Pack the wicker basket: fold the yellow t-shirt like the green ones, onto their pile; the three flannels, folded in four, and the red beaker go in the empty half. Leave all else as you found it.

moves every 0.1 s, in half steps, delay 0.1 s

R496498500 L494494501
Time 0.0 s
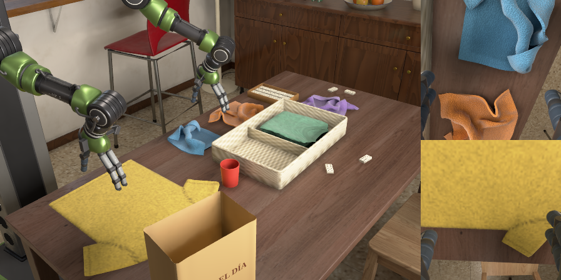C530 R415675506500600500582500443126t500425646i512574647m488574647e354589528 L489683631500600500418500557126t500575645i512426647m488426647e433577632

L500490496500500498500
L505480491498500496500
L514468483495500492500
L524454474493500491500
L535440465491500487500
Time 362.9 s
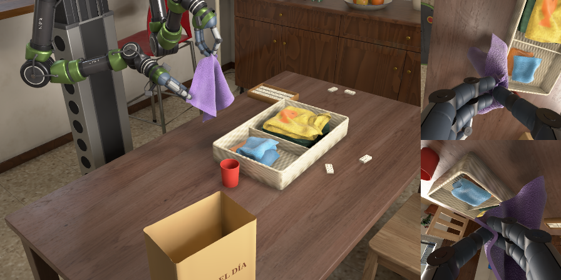C530 R471661604573568496479529594000t500495646i512503646m488507648e341640622 L493633629514598485584480450000t500511644i512496646m488496646e443645700

R482478520485480534500 L504528548504504500500
R482476522485480534500 L504528548504504500500
R484472522485480534500 L502530546
R484472522485480536500 L502530544502504500500
R486472523487480535500 L500532542502504500500
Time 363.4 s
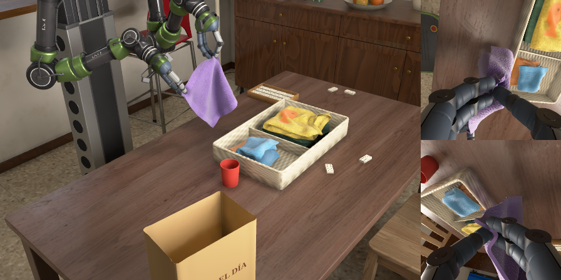C530 R467657607558582497462530587000t500495646i512503646m488507648e346642621 L494638637514598486582481447000t500511644i512496646m488496646e439646708

R486472525485482536500 L500532540502506500500
R488472527485482534500 L500534540
R490470527485482534500 L498534538502504500500
R491470529487480533500 L495534537502504500500
R493470531487480533500 L495534535502504500500
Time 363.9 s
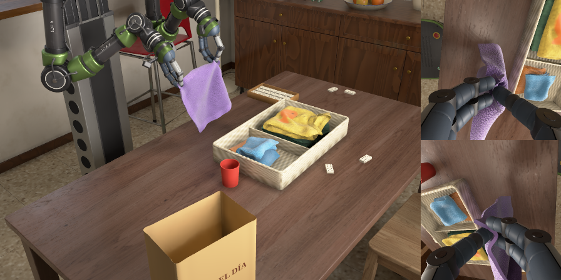C530 R464652612537593494443527578000t500495646i512503646m488507648e358645620 L495645645513598487581482444000t500511644i512496646m488496646e433646718

R493472531487482531500 L495532533502504500500
R495474529489484529500 L495530529502504500500
R496478522490488523500 L494524523t500472483
R498482516494492517500 L494518517
R497490510497494510500
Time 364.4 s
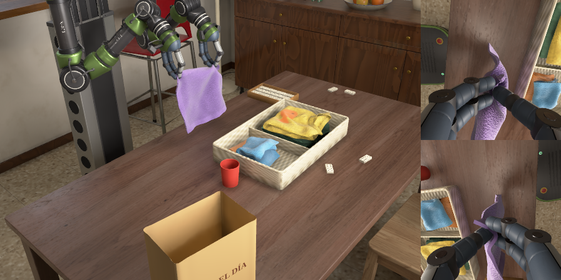C530 R463646617517598490429519568000t500495646i512502646m488507648e372646622 L494651651513598488579483442000t500511644i512496646m488496646e426644725

hold
L498500502
R498498500
hold
hold
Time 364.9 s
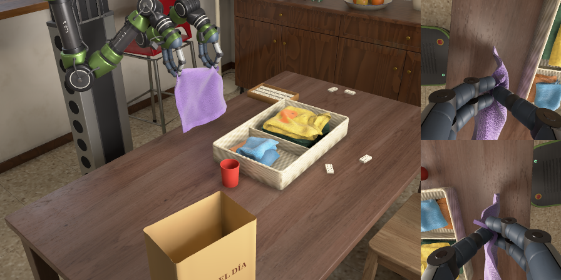C530 R463645619513599489427517566000t500495646i512502646m488507648e376646623 L494653653513598488579483442000t500511644i512496646m488496646e424644727

hold
hold
R498500498 L498500498
hold
hold
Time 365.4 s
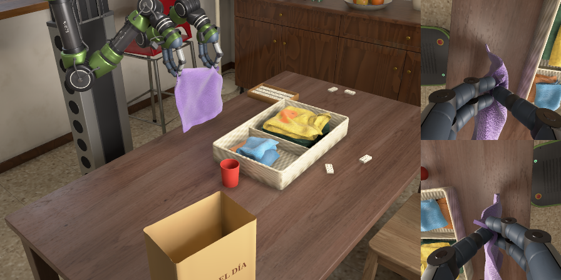C530 R463645619513599489427517566000t500495646i512502646m488507648e376646623 L494653653513598488579483442000t500511644i512496646m488496646e424644727

L498498500
hold
hold
hold
hold
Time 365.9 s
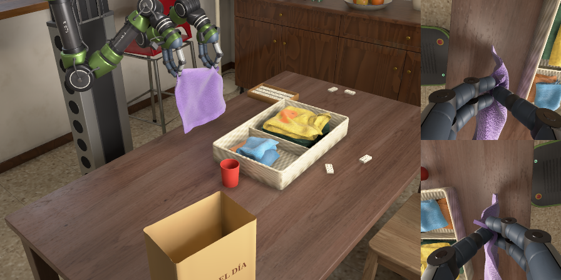C530 R463645618513599489427517566000t500495646i512502646m488507648e376646623 L494653652513598488579483442000t500511644i512496646m488496646e425644727

hold
hold
hold
hold
hold
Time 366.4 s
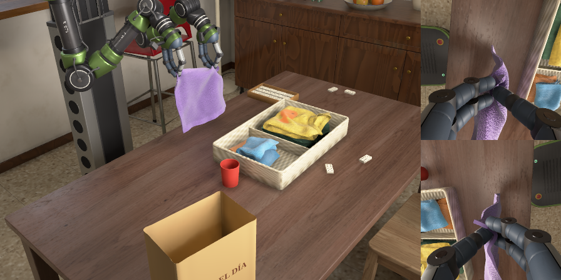C530 R463645618513599489427517566000t500495646i512502646m488507648e376646623 L494653652513598488579483442000t500511644i512496646m488496646e425644727

hold
hold
hold
hold
hold
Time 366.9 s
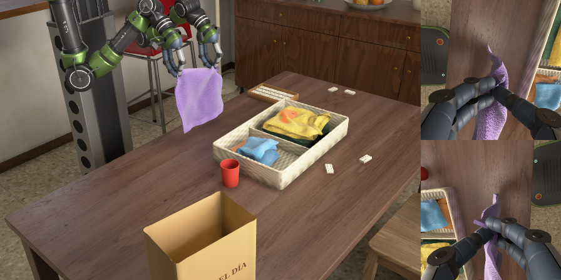C530 R463645618513599489427517566000t500495646i512502646m488507648e376646623 L494653652513598488579483442000t500511644i512496646m488496646e425644727

hold
hold
hold
hold
hold
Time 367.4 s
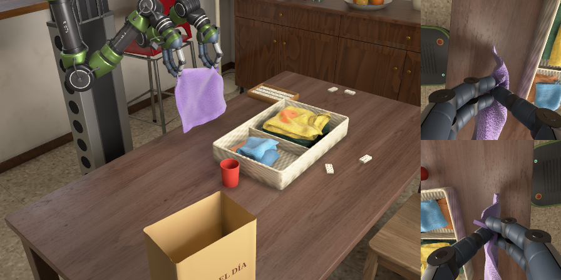C530 R463645618513599489427517566000t500495646i512502646m488507648e376646623 L494653652513598488579483442000t500511644i512496646m488496646e425644727

hold
hold
hold
hold
hold
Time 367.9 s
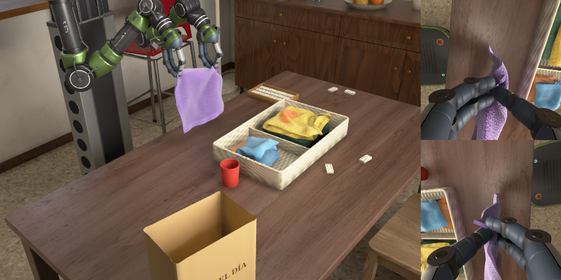C530 R463645618513599489427517566000t500495646i512502646m488507648e376646623 L494653652513598488579483442000t500511644i512496646m488496646e425644727

hold
hold
hold
hold
hold
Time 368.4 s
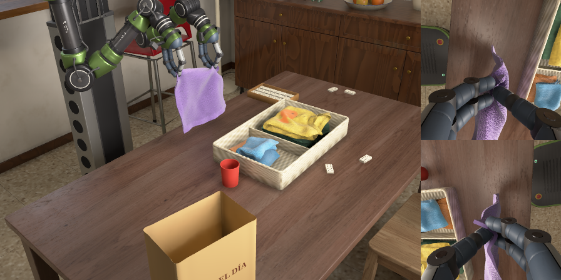C530 R463645618513599489427517566000t500495646i512502646m488507648e376646623 L494653652513598488579483442000t500511644i512496646m488496646e425644727

hold
hold
hold
hold
hold
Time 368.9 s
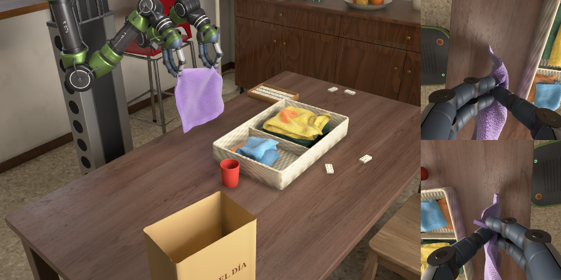C530 R463645618513599489427517566000t500495646i512502646m488507648e376646623 L494653652513598488579483442000t500511644i512496646m488496646e425644727

hold
hold
hold
R492502503500500502500 L494504505502502502500
R488508505502500504500 L491510509504502504500
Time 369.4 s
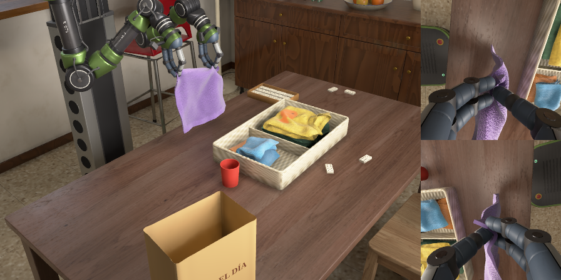C530 R463645618513599489427517566000t500495646i512502646m488507648e376646623 L494653652513598488579483442000t500511644i512496646m488496646e425644727

R485516509505500508500 L487520513507500507500
R483524512509500509500 L485526515509500509500
R485532511511500513500 L487536513511500513500
R489538507513500515500 L493542509513500515500
R498544500513500515500 L500546502513500513500
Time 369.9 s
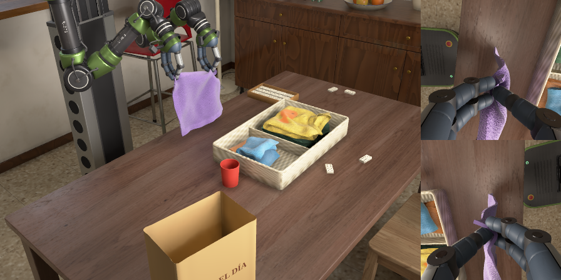C530 R460651621506600494426508567000t500495646i512502646m488507648e374646622 L491659655506600495580492440000t500511644i512496646m488496646e424644727

R505546491511500513500 L507548493511500511500
R515544485 L515544487507500507500
R518540480 L520542482
R524536478 L524536478
R528534473 L528534475
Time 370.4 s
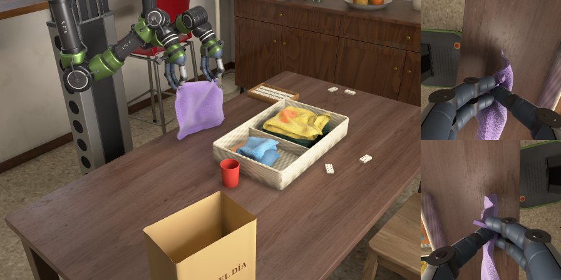C530 R462659618500600500426500567000t500495646i512502646m488507648e375646622 L494667653500600500580500440000t500511644i512496646m488496646e427645724

R530532473 L530532473
R529532471 L530532473
R530530473 L530530473
R527530471 L530532473
R528530473 L530530473
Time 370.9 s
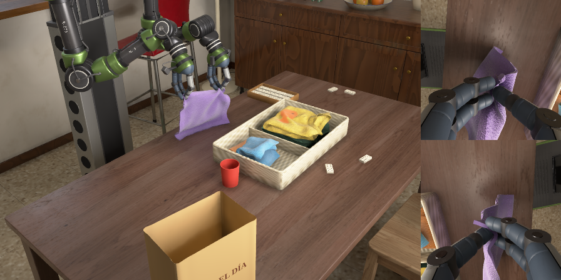C530 R469666613500600500426500567000t500495646i512502646m488507648e377646622 L500674647500600500580500440000t500511644i512496646m488496646e430645719

R527532471 L530532473
R530532473 L530530473
R530532473 L530532473
R528532473 L530532473
R528532473500500498500 L530532475
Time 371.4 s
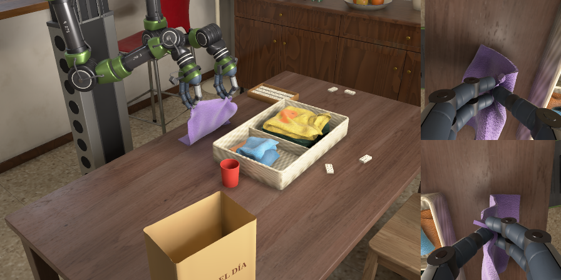C530 R475673607500600500426500567000t500495646i512502646m488507648e380645622 L506681641500600500580500440000t500511644i512496646m488496646e435646714

R528532473498500496500 L528532475498500496500
R528532473495500494500 L528532475495500494500
R528532473493500493500 L528534475493500493500
R526532475493500491500 L528534475491500491500
R524530478491500489500 L524532478491500489500
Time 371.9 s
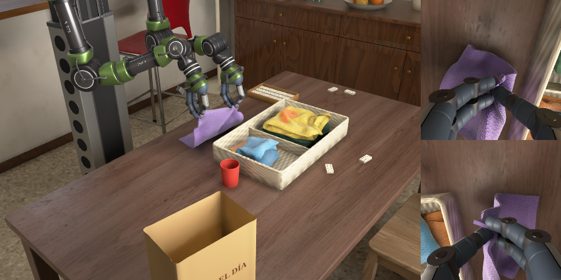C530 R481680601502600497426504567000t500495646i512502646m488507648e383645621 L512688636502600497580496440000t500511644i512496646m488496646e438646710

R520528482491500487500 L520528482491500487500
R515522485491500489500 L515522487491500489500
R509518489491500491500 L511516491491500491500
L505510493
hold
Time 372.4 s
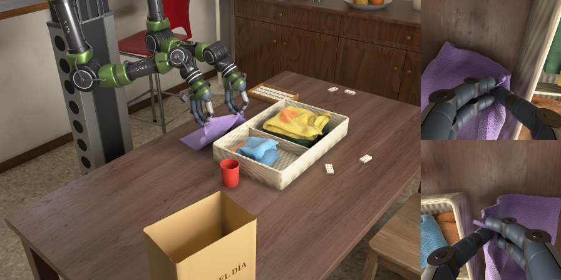C530 R485685597509599491427513567000t500496646i512502646m488507648e382645621 L516693632509599491580487441000t500511644i512496646m488496646e438646710

hold
hold
hold
hold
R494500505498500498500 L498500504
R491502509496502496500 L497502506500502498500
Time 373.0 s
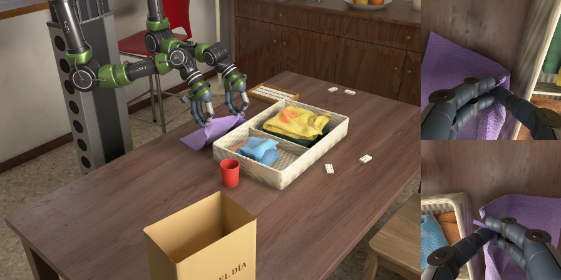C530 R485685597510599490427514567000t500496646i512502646m488507648e382645621 L517694632510599490580486441000t500511644i512496646m488496646e438646711

R483504516491502493500 L493506509498502498500
R478506522489504489500 L491510511498504498500
R472510527487504487500 L487512515496502498500
R471516531487504485500 L488514517496502498500
R469520531487504485500 L487514515
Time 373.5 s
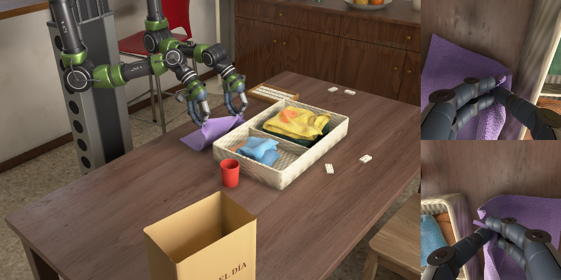C530 R482687601516597483429523567000t500496646i512502646m488507648e376646622 L515695634511599489579485440000t500511644i512496646m488496646e436646713

R469524531487504485500 L489516515498502496500
R471526529487504487500 L489516513498500496500
R471528529489504487500 L489518515498500496500
R471528529489504487500 L489516513496500496500
R471530529489504487500 L489518515
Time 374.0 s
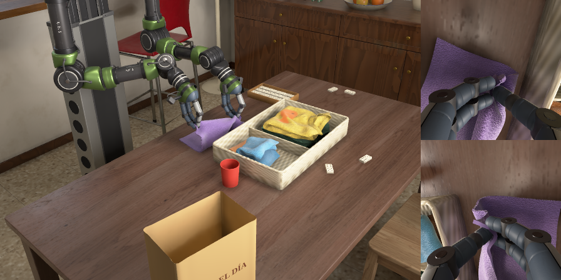C530 R476692607525593473434537566000t500496646i512502646m488507648e365645621 L513699637513598486578482440000t500511644i512496646m488496646e432646717

R471530529489504487500 L489516513496500496500
R472532527489504487500 L489516513
R474530527489504487500 L489516513498500496500
R472532527489504487500 L489518515498500496500
R472532527491504487500 L489518515498500496500
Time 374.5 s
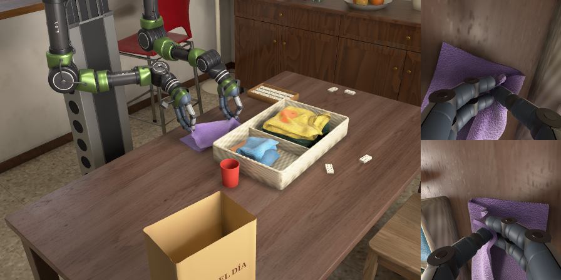C530 R471699613532588465440548564000t500496646i512503646m488507648e361645618 L511703639515598484577479440000t500511644i512496646m488496646e429645720

R474532527491504485500 L489520515
R476532522491504487500 L489518513498500498500
R478530520491504489500 L491516511498500498500
R481524516493504491500 L493514509498500498500
R487516511495504492500 L495510507
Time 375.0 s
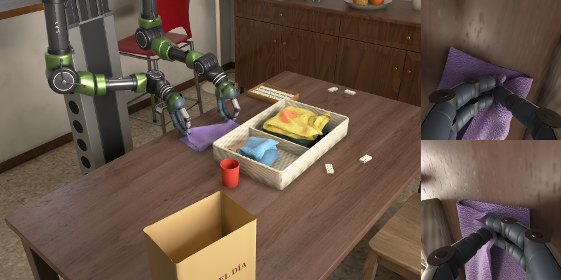C530 R467705617538583459446556562000t500496646i512503646m488507648e361645617 L509706641516597483577477441000t500511644i512496646m488496646e427645722

R491508507
R494504503 L498502504
hold
hold
hold
R496502500500500500500 L500500500502500502500
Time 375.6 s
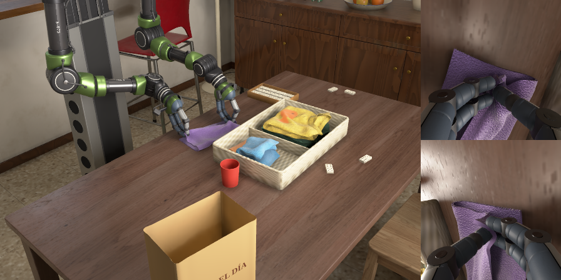C530 R466706618540581457448559562000t500496646i512503646m488507648e362645616 L509707642516597482577477441000t500511644i512496646m488496646e426645723

R494504503 L500502502507500505500
R492508505498500498500 L498504502511500511500
R490510505 L498506502515500515500
R491512507498500498500 L498508502518500516500
R491510507498500498500 L498508502520500516500
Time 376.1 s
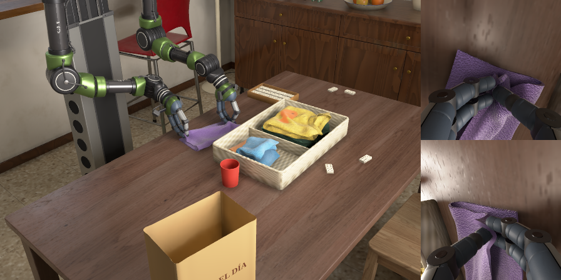C530 R465708619541580456449560561000t500496646i512503646m488507648e362645616 L508709643510599488578485440000t500511644i512496646m488496646e428645721

R492510505 L498506504517500514500
R492508503498500498500 L498504502515500511500
L498502502509500507500
R494502503 L498500502
L498500502
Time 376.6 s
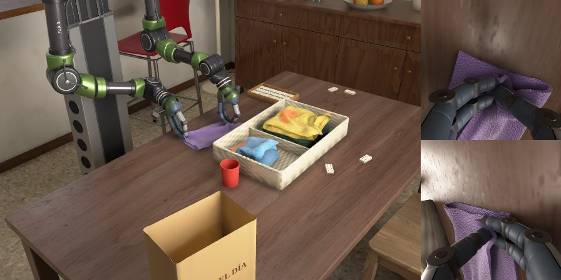C530 R465709620542579455450562560000t500496646i512503646m488507648e362645616 L508710643502600498579497439000t500511644i512496646m488496646e433646716

R496500500
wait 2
R496498500t500528481i500480489m500477487 L496500504t500476486i500518490m500520489
R496494500t500513491i500493495m500489493 L495502507t500492495i500501497m500503496
R496492502t500494498i500508499m500504498 L491502509t500512501i500482501m500483500
R494492503t500488500i500513501m500509499 L491500509t500520502i500476501m500477500
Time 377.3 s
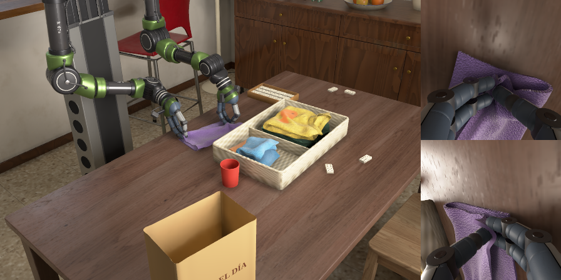C530 R464709620542579455450562560000t500495645i512503645m488507647e362645616 L507710643501600498579498439000t500510643i512495645m488493646e433646716

R496492502t500486501i500514502m500510500 L489500509t500523502i500474501m500475500
R496492502i500510501 L491498507t500518500i500487500m500485500
R496492502t500497500i500503500m500503500 L489500507t500511500m500495500
R496492502m500499500 L489500507
R494494505m500499500 L489500507i500501500
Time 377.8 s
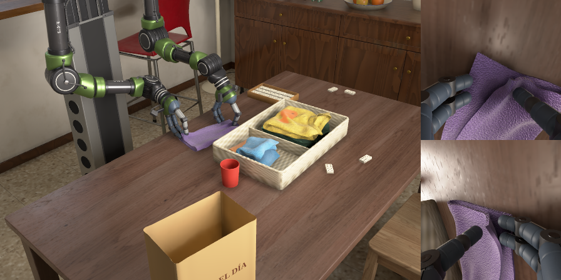C530 R464708620542579455449562560018t500481645i512517646m488517646e362645615 L506710645502600498579498439049t500536645i512470646m488470646e431645718

R493496507t500501500 L489498507t500500501
R491498509 L491498507t500498500
R491498511 L491498507t500496500
R491498511 L492500505t500495500m500501500
R491500509 Lt500495500
